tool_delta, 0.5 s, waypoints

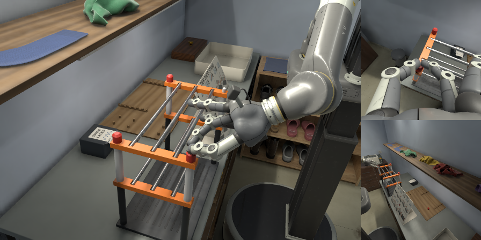R 59 435 573, -83 55 5, 0 -10 99, 0, tips 0 -13 176, 30 123 159, 0 9 178, -30 125 157. Base. Camera 820, 3 54 84, 100 -5 0

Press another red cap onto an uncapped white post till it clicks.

R489499507499499501500t500508497i500487511m500487495r500491508 B500500500
